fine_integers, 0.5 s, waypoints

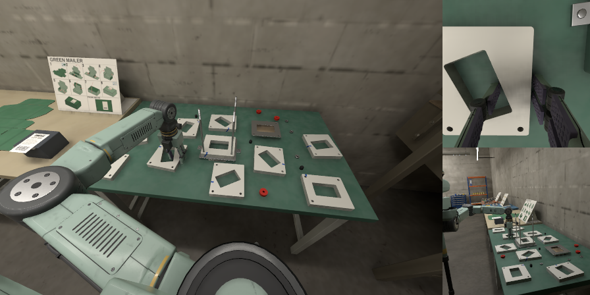R 638 353 18, 0 0 -100, 5 -100 0, 48. Base. Camera 234 23 570, 67 20 -71, 28 -96 0
63768,35311,1836,-31363,-715,-33,4815,0,0,0

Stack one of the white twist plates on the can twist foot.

63771,35286,1775,-31452,-717,-74,817,0,0,0
